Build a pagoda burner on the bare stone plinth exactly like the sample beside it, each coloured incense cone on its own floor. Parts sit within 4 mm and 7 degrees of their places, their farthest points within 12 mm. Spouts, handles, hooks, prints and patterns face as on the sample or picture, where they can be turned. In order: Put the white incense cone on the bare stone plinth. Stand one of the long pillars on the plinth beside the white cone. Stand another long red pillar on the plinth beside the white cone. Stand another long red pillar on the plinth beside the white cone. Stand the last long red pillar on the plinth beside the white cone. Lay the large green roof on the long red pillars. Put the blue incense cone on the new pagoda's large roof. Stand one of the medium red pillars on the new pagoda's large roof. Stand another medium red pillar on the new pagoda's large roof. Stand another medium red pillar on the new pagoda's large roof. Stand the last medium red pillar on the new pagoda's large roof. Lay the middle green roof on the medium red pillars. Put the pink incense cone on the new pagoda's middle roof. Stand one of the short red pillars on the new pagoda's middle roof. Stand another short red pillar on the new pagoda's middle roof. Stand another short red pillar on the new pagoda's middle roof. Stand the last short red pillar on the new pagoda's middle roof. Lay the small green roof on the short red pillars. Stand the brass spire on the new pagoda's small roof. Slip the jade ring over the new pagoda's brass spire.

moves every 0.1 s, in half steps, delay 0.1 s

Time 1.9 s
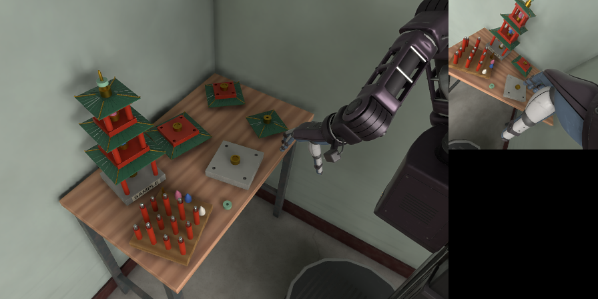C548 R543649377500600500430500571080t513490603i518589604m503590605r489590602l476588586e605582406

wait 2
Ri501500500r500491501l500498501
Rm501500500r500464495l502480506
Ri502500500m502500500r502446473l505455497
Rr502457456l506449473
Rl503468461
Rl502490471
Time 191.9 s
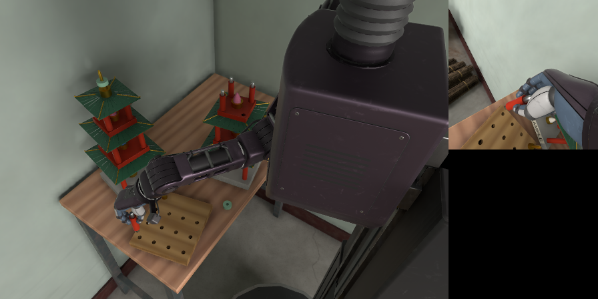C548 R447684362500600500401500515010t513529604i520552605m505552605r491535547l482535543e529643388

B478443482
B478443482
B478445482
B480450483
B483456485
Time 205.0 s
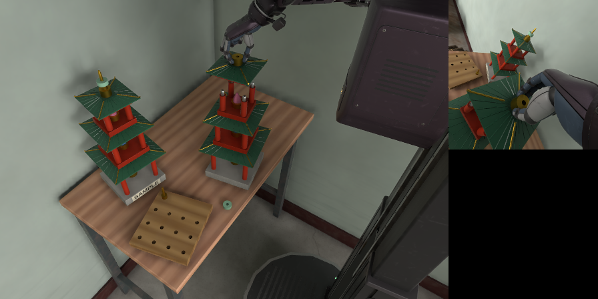C548 R508629444500600500400500501020t511523604i519554605m504557605r491536547l482535543e589596478

R502530484
R500518494
hold
R499502497
hold
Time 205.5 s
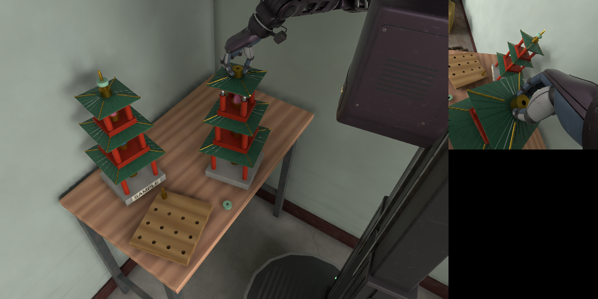C548 R508634441500600500400500498020t511523604i519554605m504557605r491536547l482535543e588599476

Rt502524491i499489497m501486494
hold
R501500496500498500500
R502502494501492503500
R503502492503492503500
hold
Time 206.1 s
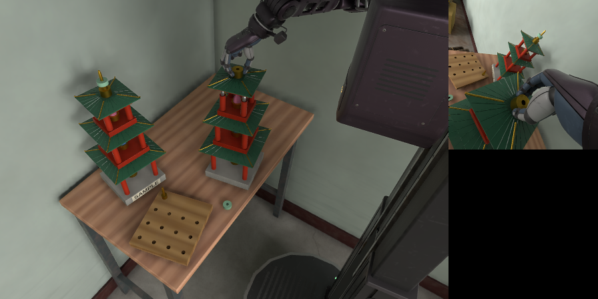C548 R508634441500600500400500496020t511523604i520554605m506557605r491536547l482535543e589599477

R501500496500498500500t503525490
hold
hold
R499500497500506500500
R501500498500510500500
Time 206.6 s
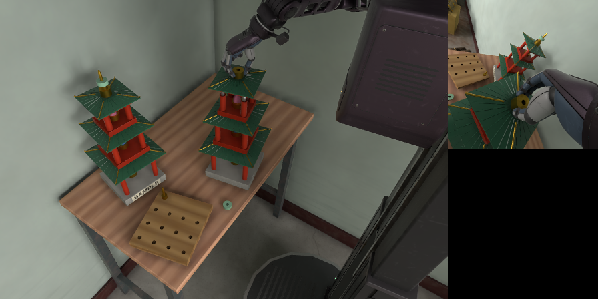C548 R509635440499600501400499493020t511523604i520554605m506557605r491536547l482535543e590599477

R499500496500510500500t504525491
hold
hold
R501498498
hold
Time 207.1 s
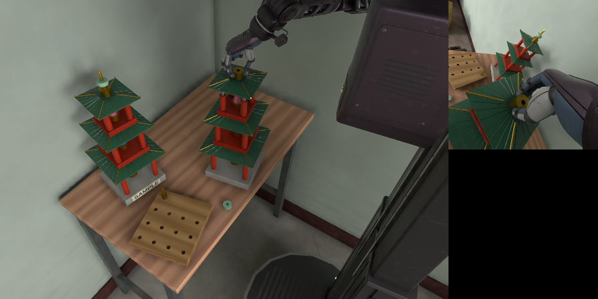C548 R509635440499600501400499499020t512522604i520554605m506557605r491536547l482535543e589600476

R501498498500498500500
R501498498498494499500
R500498500498492499500
hold
R499498497
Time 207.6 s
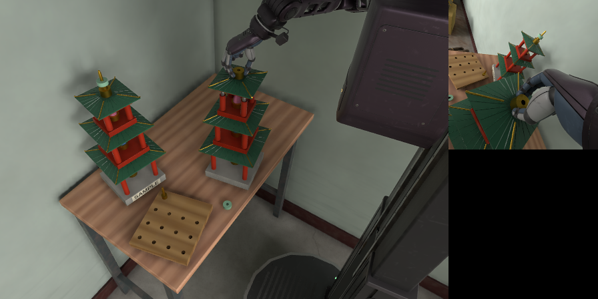C548 R509635441500600500400500496020t512522604i520554605m506557605r491536547l482535543e590599477

hold
Rt504525490
hold
R499502496
R499504496
R499508496
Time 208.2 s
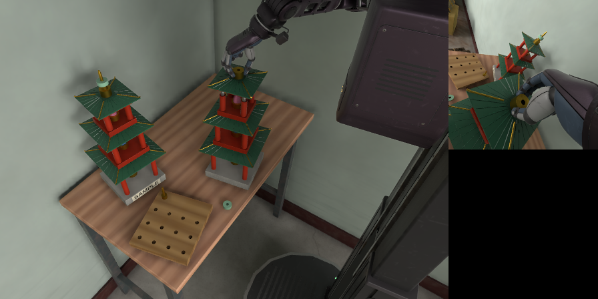C548 R509635441499600500400499495020t513523604i520554605m506557605r491536547l482535543e590599477

R499508497
hold
hold
R498502499502502501500
hold
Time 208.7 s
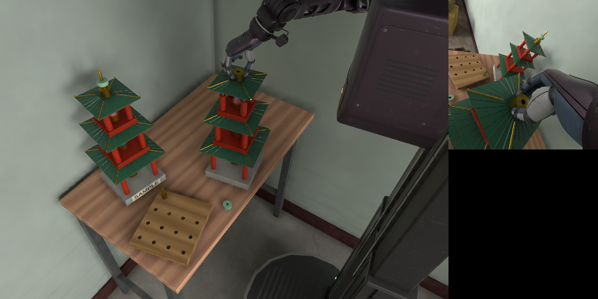C548 R509636440499600500400499495020t513523604i520554605m506557605r491536547l482535543e590599476

hold
R499502497
hold
R501502498
R500502500
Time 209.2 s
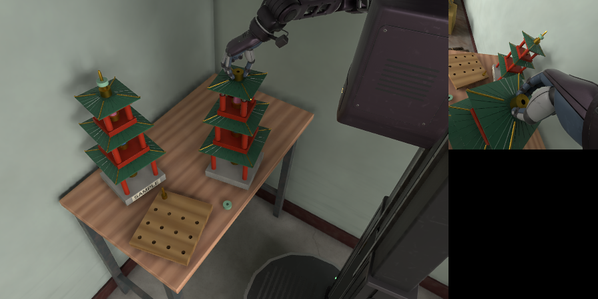C548 R509636440499600501400499496020t513523604i520554605m506557605r491536547l482535543e590600476

hold
R498502499
hold
hold
R498494499
R498488499
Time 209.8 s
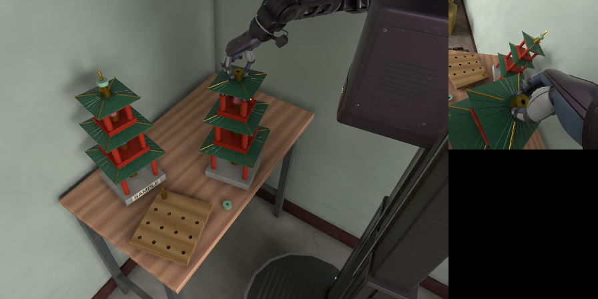C548 R509636440499600500400499496020t513523604i520554605m506557605r491536547l482535543e590600476

R499488497
R501492498499500502500
hold
hold
hold
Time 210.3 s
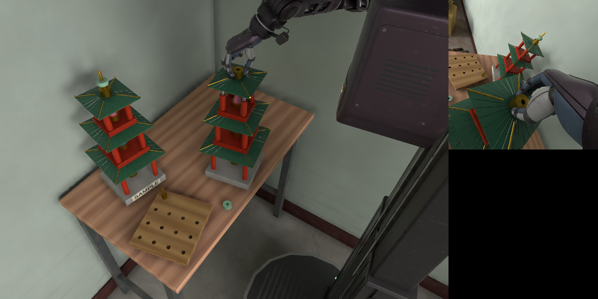C548 R509634441498600500400498496020t514523604i520554605m506557605r491536547l482535543e590599477

R499500497498494499500
R501502498497490501500
R501502498499490502500
R501500498499496502500
hold
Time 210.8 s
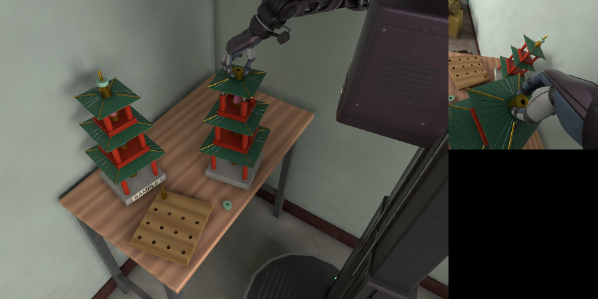C548 R509635441498600499400498491020t514523604i520554605m506557605r491536547l482535543e591598477

hold
hold
R501502496t502524491m498485494
R501504496
R501506496
R499506497
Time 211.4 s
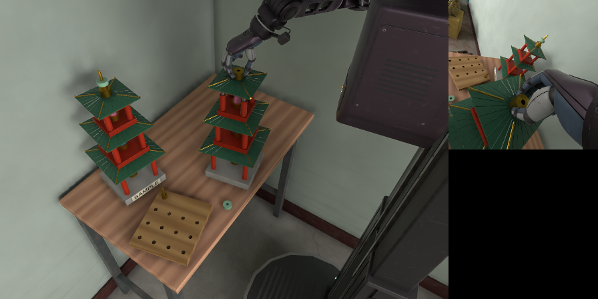C548 R509635441497600499400497491020t514523604i520554605m504556605r491536547l482535543e591598477

hold
hold
hold
R500496500
R500488500
R499488497t500524491
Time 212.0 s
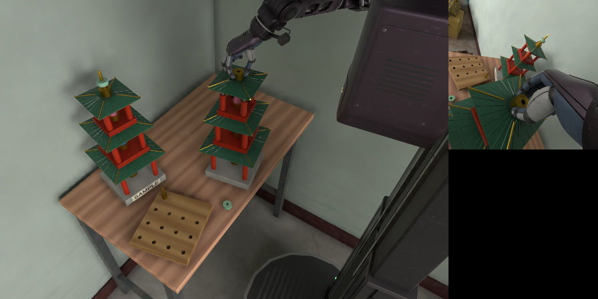C548 R509635441498600499400498491020t514523604i520554605m504556605r491536547l482535543e591598477

hold
hold
hold
hold
R499500497502494501500
R499500497501490503500
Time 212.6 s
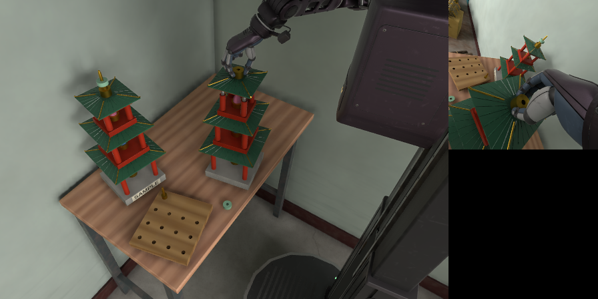C548 R509634440498600499400497491020t513523604i520554605m504557605r491536547l482535543e591598477

hold
R501500498
hold
hold
hold
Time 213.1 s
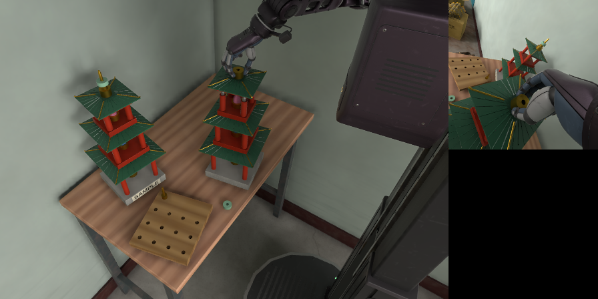C548 R509635441496600499401496487020t513523604i520554605m504557605r491536547l482535543e592597477

R499502497
R499504496501500498500
R501508496t500523491
R501508496
hold
hold
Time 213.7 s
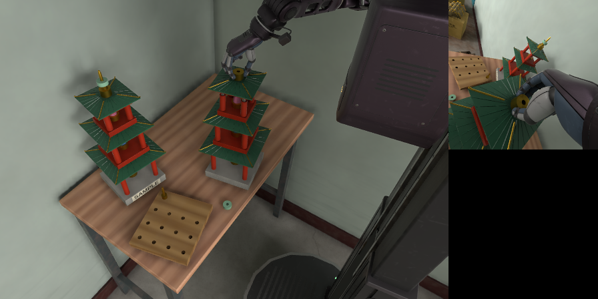C548 R509636441497600499401497487019t512523604i520554605m504557605r491536547l482535543e592598477

hold
R499506497
R499512497
R499516497
R499516496
R499514496
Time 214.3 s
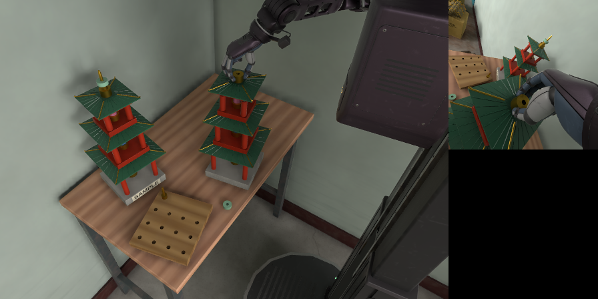C548 R509638440497600499401497487019t512523604i520554605m504557605r491536547l482535543e592599476

R499512497
hold
R499506497
hold
hold
R500504500t500512496i499495498m501492497
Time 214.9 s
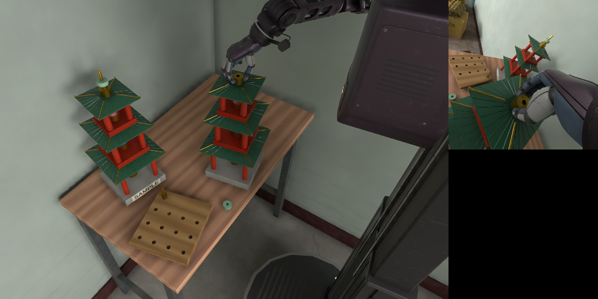C548 R509640440497600499401497487019t512523604i520553605m504557605r491536547l482535543e592600476

R500502500t500500501i500500501m500499500
Rt500498500i500502500m500502500
R501500498t500496500i500504500m499504500
R501494498t500491500i500512500m500510500r500500501l500500501
R499488497t500486500i500517500m500514500r500499504l500499503
R496476501t501490501i500512500m501509500r500499503
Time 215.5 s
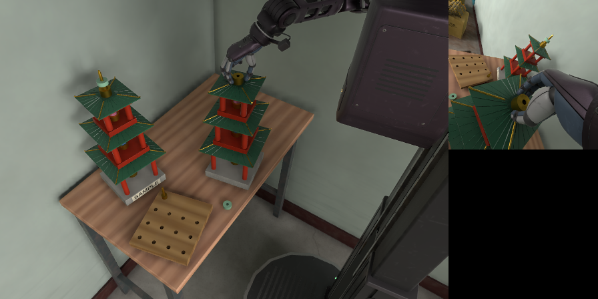C548 R509639440497600499401497487035t512515604i520562606m504564605r491536548l482535544e592599476

R492468505500498500500r500499505l501499504
R479470522501496498500l500500503
R466480541499494496500r500499504
R452490551499492496500l500500501
R448498551501490498500
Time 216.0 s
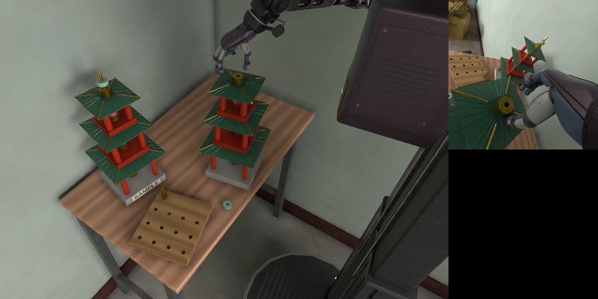C548 R505634446499600499401499484051t513507605i520571605m505571605r491534554l481534548e589597477

R455498543501492498500l501500501
R470494536503494499500
R486494522l500500501
R495496513l500499501
R499500502500500500500
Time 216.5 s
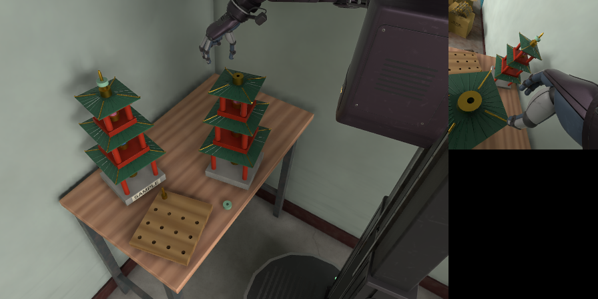C548 R496633455500600500402500478050t513507605i520571605m505571605r491533555l482534549e583597478

hold
hold
hold
R501498498 B501503502
B505511507
B511524514
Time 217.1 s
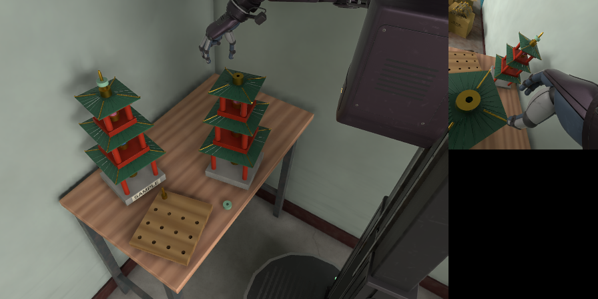C548 R496633456500600499402500478050t513507605i520571605m505571605r491533555l482533550e582597477

B516537521
B520548527
B522554531
B524558533
B524558533
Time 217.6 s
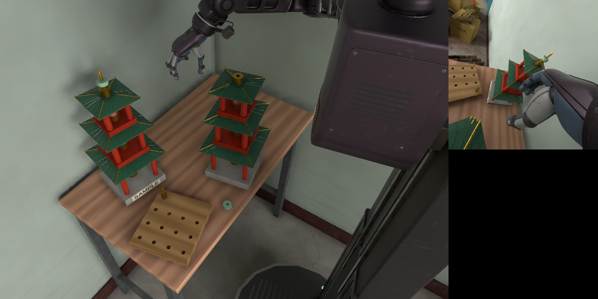C548 R472633434501600500404500470051t513507605i520571605m505571605r491533555l482533550e556597463

B522554531
B520548528
B517539523
B512527516
B506514508
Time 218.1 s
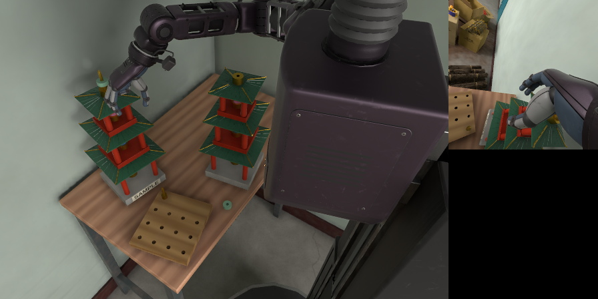C548 R443633401501600500408501460050t513507605i520571605m505571605r491533555l482533550e525597440

hold
hold
hold
hold
hold
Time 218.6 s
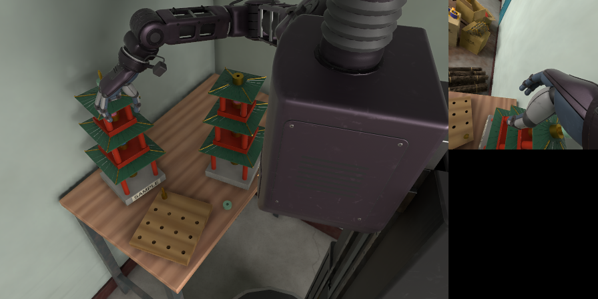C548 R441633399500600499409500459050t513507605i520571605m505571605r491533555l482533550e521597436

hold
hold
hold
hold
hold
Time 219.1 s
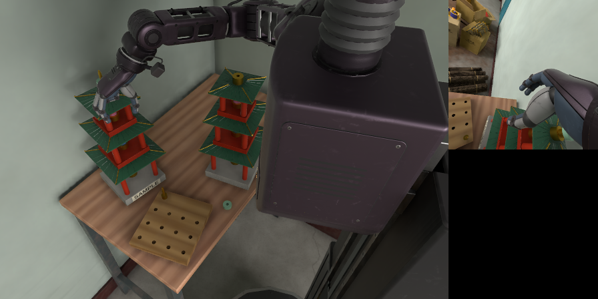C548 R440633398501600500409500459050t513508605i520571605m505571605r491533555l482533550e521597436

Ri500499500m500499500
R499504496500502500500t500503500i500495500m500495500
R501510498500506500500
R502524501500514500500t500503500
R504540501499520502500t500504500
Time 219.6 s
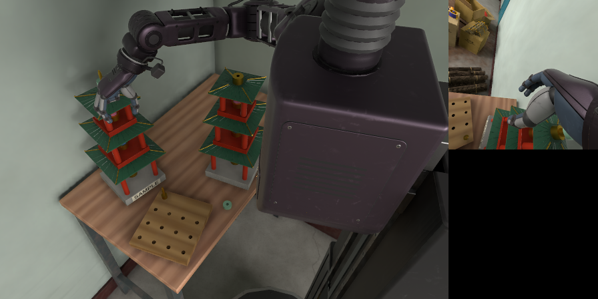C548 R440634398501600499408500461045t513509605i520567605m505567605r491533555l482533550e521597436

R506558502501528504500t500506499i499496499m500497499
R508574501499536508500t500502500i500499500m501500500
R513584500498538510500
R518588498496538511500m500501500
R522586497496538511500
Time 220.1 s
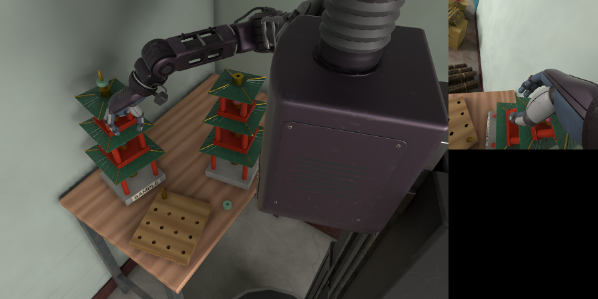C548 R442648399496600499401496484039t513513605i520565605m505565605r491533555l482533550e526604434

R525586494494540511500
R531580492495540507500
R534574489496540505500
R533568491497540501500
R531566490496542499500
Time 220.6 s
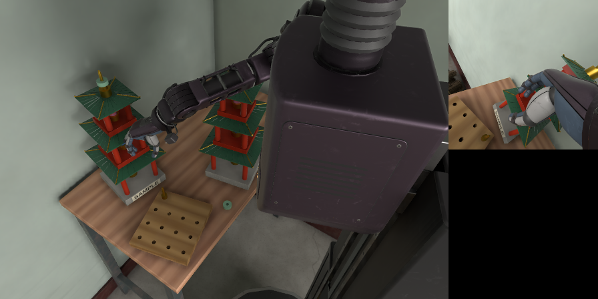C548 R448668398489599497402489517040t513513605i520565605m505566605r491533555l482533550e536618426

R527560495498542495500
R525560496498540493500
R516558502500540494500
R511558506501540492500e494536453
R502556513499542491500e482532455
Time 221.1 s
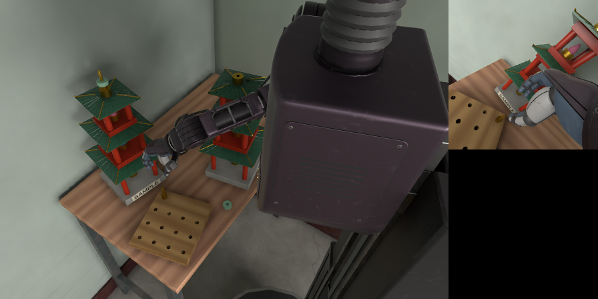C548 R455684397491600498413493549040t513513605i520565605m505566605r491533555l482533550e540630413

R496556518499542491500e473530456
R491554520501540492500
R489554519503540492500
R487556519502540494500
R486558516501538496500
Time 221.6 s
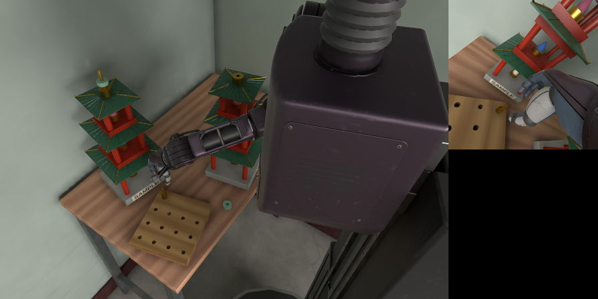C548 R454698402498600499435499576040t513513605i520565605m505566605r491533555l482533550e534637402

R490552511501530496500
R494542504501522498500
R500528500
R501516498
hold
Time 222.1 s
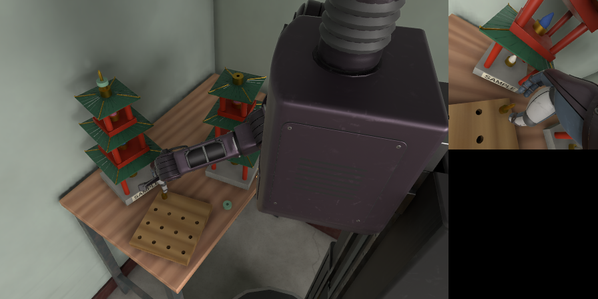C548 R452709404500600500454500589040t513513605i520565605m505566605r491533555l482533550e526641393

R499502497500500500500
hold
hold
hold
R500520500t500513500i500488500m500489501
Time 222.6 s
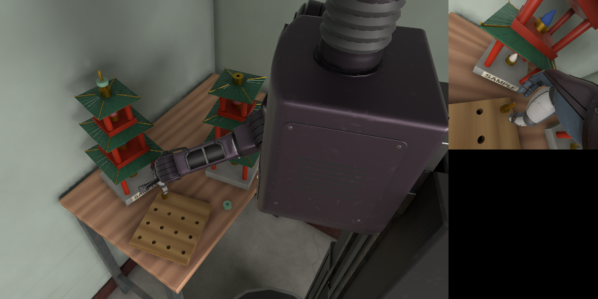C548 R452710404500600500455500589040t513513605i520565605m505566605r491533555l482533550e526641392

R500540500
R500556500t500513500i500488500m500488500
R499558497t500505499i499497499m500497499
R499548497t500509497i499495498m500495498r500501498l501500498
R501534498t500503499i500498499m500498499r500501500l501500500
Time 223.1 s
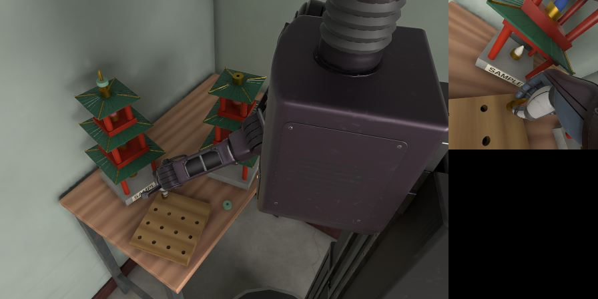C548 R452720405500600500454500589013t513527605i520552605m505553605r491533555l482533550e522641389

R501516498t500505499i500496500m500496499r500500499l500500499
Rt501507498r500500498l500501498
Rt501509497i499495499m500496499l500500498
Rt502511497m500496499r500500498l501500498
R501496498i499495498r500500498l501500498
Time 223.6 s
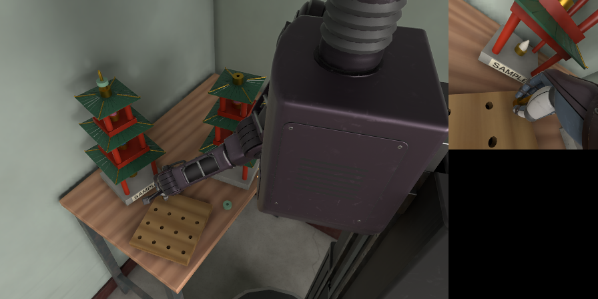C548 R452724405500600500454500589011t513528604i520551605m505552605r491534553l482533548e519641387

R501490498t502512496i499494498m500495498r500500498
R500478500
R503464499r500500498l500500498e522498523
R510454495500496500500
R521450488500490500500
